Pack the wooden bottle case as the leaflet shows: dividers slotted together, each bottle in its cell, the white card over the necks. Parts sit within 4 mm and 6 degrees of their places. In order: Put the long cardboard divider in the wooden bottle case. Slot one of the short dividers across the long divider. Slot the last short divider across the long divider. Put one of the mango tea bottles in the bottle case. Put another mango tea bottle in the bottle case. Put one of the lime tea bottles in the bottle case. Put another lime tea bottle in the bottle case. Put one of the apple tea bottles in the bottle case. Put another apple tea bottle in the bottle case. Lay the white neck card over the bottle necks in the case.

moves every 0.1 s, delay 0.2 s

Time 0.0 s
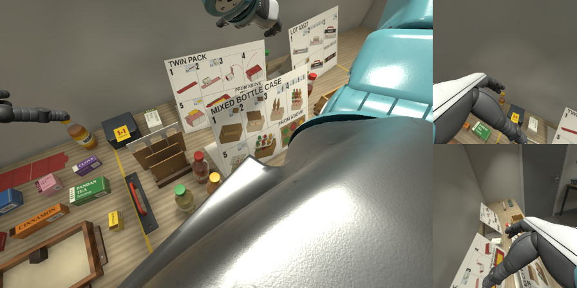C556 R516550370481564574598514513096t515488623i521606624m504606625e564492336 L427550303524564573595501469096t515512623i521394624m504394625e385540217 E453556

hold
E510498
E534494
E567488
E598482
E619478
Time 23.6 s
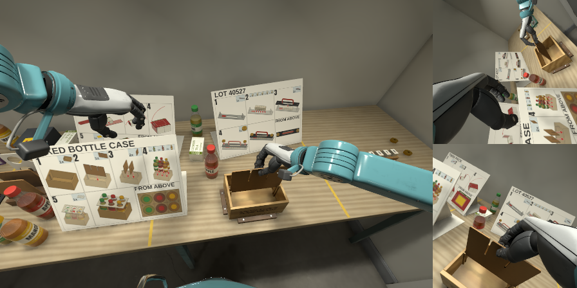C548 R533615331468595499483495598000t515540625i524554625m507553625e618571273 L446571330484594530421506439040t515481624i524425625m506426625e371536268 E500548

hold
R500512500
R499525500
R499534500
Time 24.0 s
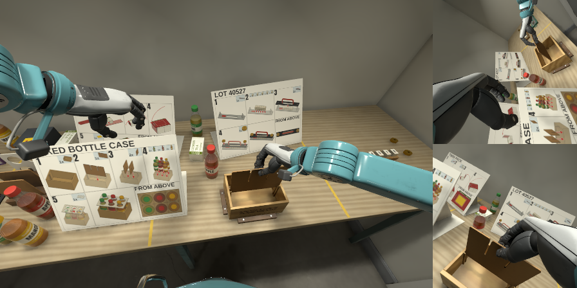C548 R533616331468595499483495598000t515540625i524554625m507553625e618571272 L446571330484594530421506439040t515481624i524425625m506426625e371536268 E500548

R500533500
R500527499
R500518499
R500509500
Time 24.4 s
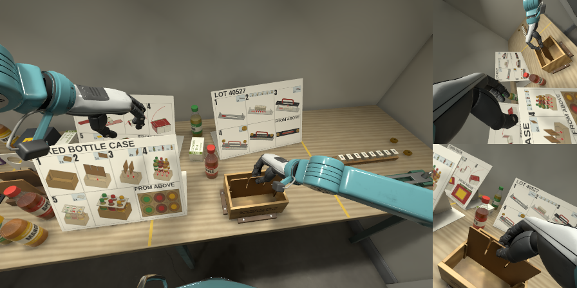C548 R533628331468595499482495598000t515540625i524554625m507553625e616576271 L446571330484594530421506439040t515481624i524425625m506426625e371536268 E500548

R500503500
hold
hold
Rt501506498i499498499m499497499 Lt500495500i500505500m501506500
R500500501t499500500i500499500m500499500 L497501500500499500500t500489500i500511500m501511500
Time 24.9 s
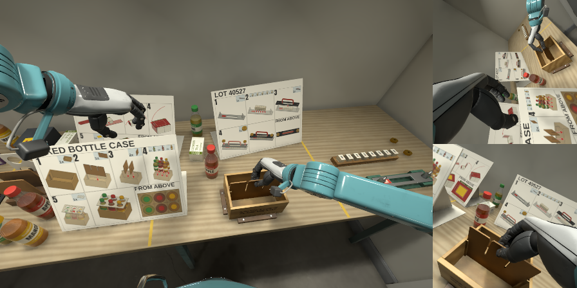C548 R533631331468595499482495598000t515540625i524554625m507553625e615578270 L446571330484594530421506439040t515481624i524425625m506426625e371536268 E500548

R500499501t500499500i500501500m500501500 L483503501500496500500t500489500i500511500m500512500
Rt500499500i500502500m500502500 L466506503499492500500t500492500i500505500m500506500
R500498500t500498500i500503500m500502500 L454508503499489500500t500497500i500504500m500503500
R500496500t500497500i500503500m500503500 L448509504499488500500t500501500i500501500
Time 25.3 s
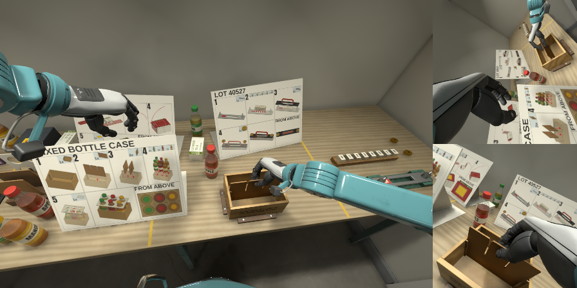C548 R533631331468595499483495598001t515538625i524555626m507554626e615578270 L442571330483594529423506436019t515471624i524436625m507437626e370537266 E500548

R500486500t500494500i500505500m500506500 L446510504500487500500t500495498i500504499m500505498
R501475500e506487505 L445510504500487500500t500499500i500501500m500501500
R504466500501498499500e509480506 L445510504499487500500t500496499i500502499m500502499
R508462499502496497500 L445510504499487500500t501491498i499505499m499504499
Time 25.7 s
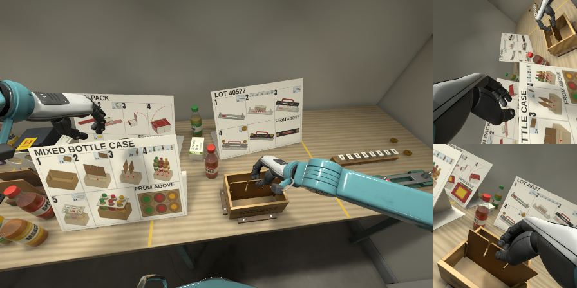C548 R533627331468595499483495598010t515534625i524560625m507559626e616577270 L420575332479594525435505424013t515467623i524439625m507440625e365539252 E500548

R517462498504492493500 L446510504499487500500t500501501i500500501m500499501
R524464498506488490500 L445510504499487501500t500500501i500499500m500499500
R527466497506486489500 L445510504499487501500t499505502i501497501m500497501
R528466497507486489500 L446510504499487501500
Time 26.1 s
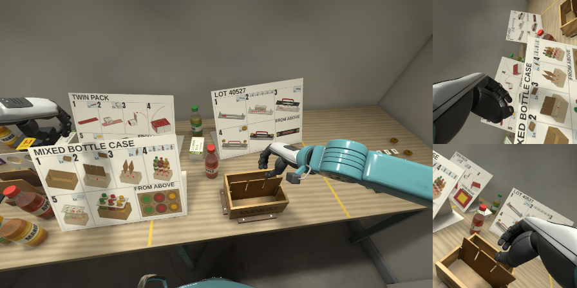C548 R538612330475597502474492596014t515532625i524561625m507561626e620568271 L397579333475595519450505413008t516464623i523441625m506441625e364539240 E500548

R528467498507486488500 L446510504499487500500
R528468498507486488500 L445509504500487500500t500501500m500499500
R528468497507487488500 L445510504500487500500
R529468497507487489500 L446510505499487501500
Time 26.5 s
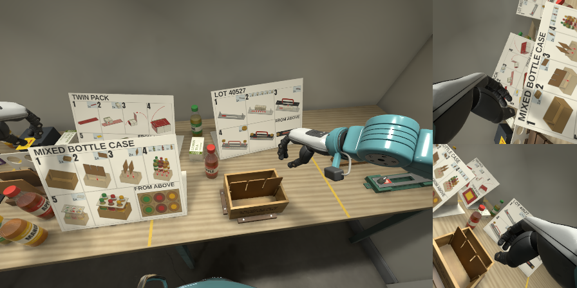C548 R550598330490599508454488588014t515532625i524561625m507561626e627555265 L374583334472595513467503406013t515467625i524438626m506439625e363539236 E500548

R529468497507486489500 L446510505499487501500
R529468498507486488500 L445509505500487501500
R528468498507486488500 L445509504500487500500
R527469497507487488500 L446510504499487500500
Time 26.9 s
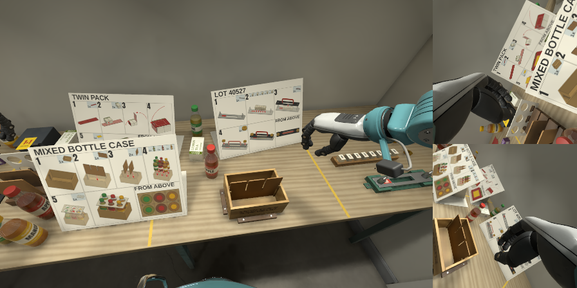C548 R563584329504598518436488576014t515532625i524561625m507561626e632546257 L351588336470595506485502401014t515467625i524438626m506439625e363539237 E500548

R523474497506489490500 L446513505499487501500
R518481498504491493500 L449517505499488501500
R510489500502495496500 L459524504500490501500e503505523
R504496500 L471531503500493501500e503504521
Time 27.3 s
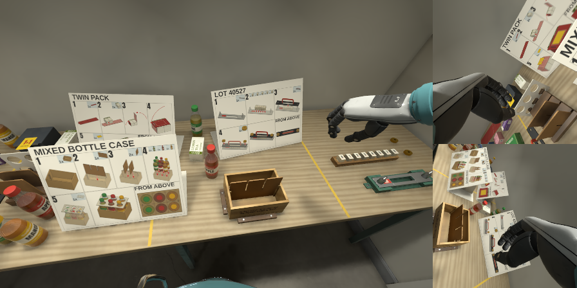C548 R573572328514595529423493563014t515532625i524561625m507561626e634541249 L329593337470595499504501400014t515467625i524438626m506439625e364541244 E500548

L482535502500496501500
L490537501
L496540500500499500500
L500540500
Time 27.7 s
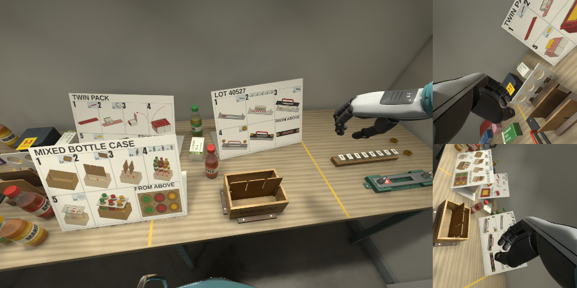C548 R575571328516594530421494561014t515532625i524561625m507561626e634540247 L317608338469595496513500401014t515467625i524438626m506439625e366545254 E500548

L501536500
L500530500
L500518500
hold
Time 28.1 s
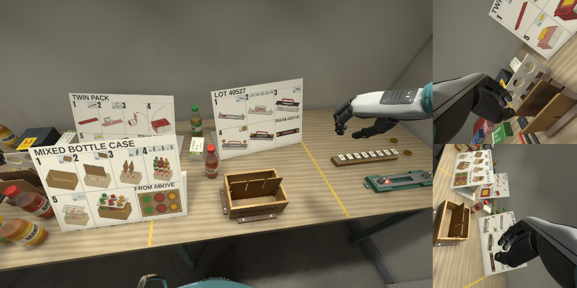C548 R575571328516594530421494561014t515532625i524561625m507561626e634540247 L317621338470595496513500401014t515467625i524438626m506439625e367549258 E500548

hold
hold
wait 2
R500501500
hold
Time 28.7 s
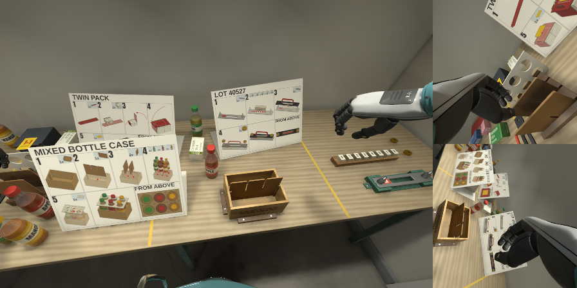C548 R575571328516594530421494561014t515532625i524561625m507561626e634540247 L317624338470595496513500401014t515467625i524438626m506439625e368551259 E500548

R500501500
hold
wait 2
L499507500
L498513500
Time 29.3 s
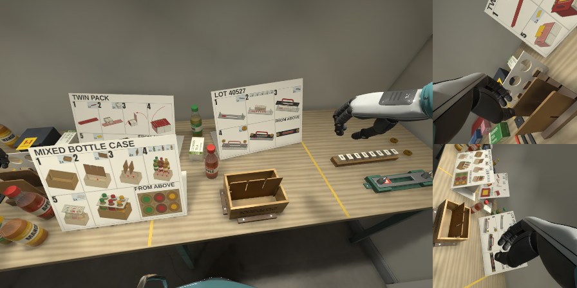C548 R575571328516594530421494561014t515532625i524561625m507561626e634540247 L317624338470595496513500401014t515467625i524438626m506439625e368551259 E500548

L498517501
L499516501
L500510500
hold
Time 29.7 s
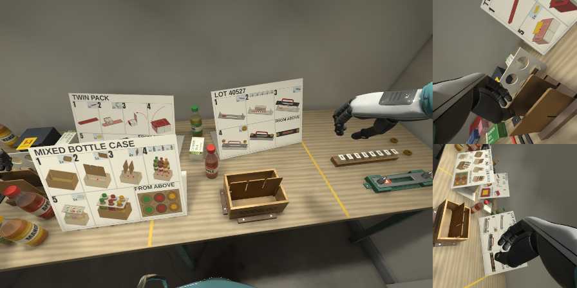C548 R575571328516594530421494561014t515532625i524561625m507561626e634540247 L316629338470595496513500401014t515467625i524438626m506439625e369553262 E500548

L500500500
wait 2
Lt500494500i500506500m500505500
hold
Lt500494500i499507500m500505500
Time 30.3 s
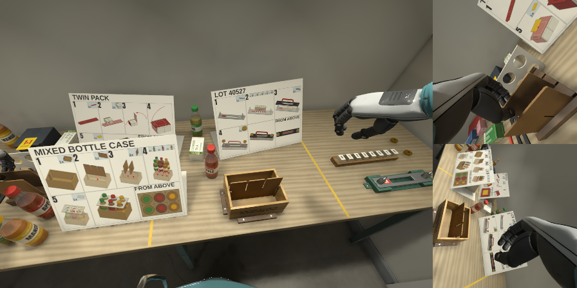C548 R575571328516594530421494561014t515532625i524561625m507561626e634540247 L317631338470595496513500401013t515467625i524439626m506439625e370555263 E500548

Lt500495500i499507500m500505500
Lt500495500m500505500
Lt500498500i500503499m500501500
Lt501493497i499504498m500501498
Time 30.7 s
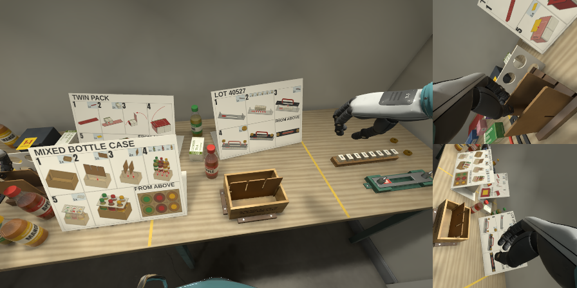C548 R575571328516594530421494561014t515532625i524561625m507561626e634540247 L316631338470595496513500401000t515461625i524447627m506446626e370555263 E500548

Lt501489496i499505498m500502498
Lt501485495i499504498m500504498
Lt501486495i499504498m500503499
L500492500t501487496i499504498
L500478500i499504498
